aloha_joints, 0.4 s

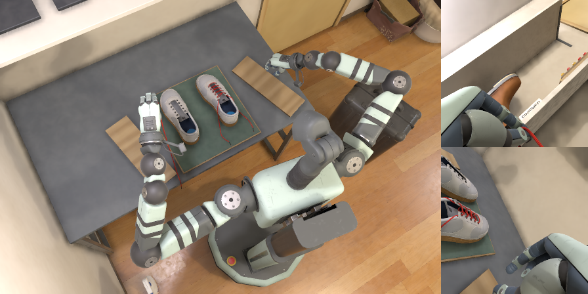R joints 135 53 53 114 34 -7 -64, 517 -153 973, 12 13 -98, 74 65 18, 9, tips 13 24 105, 13 54 105, 5 37 63, -8 34 56. L joints 94 103 147 128 40 1 -58, 396 340 1290, 88 -23 -42, -40 11 -91, 0, tips 13 -35 105, 14 -42 105, 5 -37 56, -8 -35 50. Torso joints 639. Base. Camera -125 401 2260, 30 -18 -94, -36 -93 6
[1.636, 1.803, 2.562, 2.228, 0.705, 0.009, -1.017, 0.00, 0.013, -0.035, 0.105, 0.014, -0.042, 0.105, 0.005, -0.037, 0.056, -0.008, -0.035, 0.050, 2.352, 0.922, 0.925, 1.985, 0.590, -0.130, -1.113, 0.11, 0.013, 0.024, 0.105, 0.013, 0.054, 0.105, 0.005, 0.037, 0.063, -0.008, 0.034, 0.056, 0.639, 0.000, 0.000, 0.000]

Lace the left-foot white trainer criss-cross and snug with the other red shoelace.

[2.136, 1.387, 2.481, 2.127, 1.222, 0.137, -0.937, 0.00, 0.014, -0.042, 0.103, 0.015, -0.035, 0.103, 0.005, -0.037, 0.056, -0.008, -0.035, 0.050, 2.374, 0.894, 0.926, 2.029, 0.646, -0.012, -0.971, 0.11, 0.012, 0.024, 0.105, 0.013, 0.055, 0.105, 0.005, 0.037, 0.062, -0.008, 0.033, 0.055, 0.639, 0.000, 0.000, 0.000]
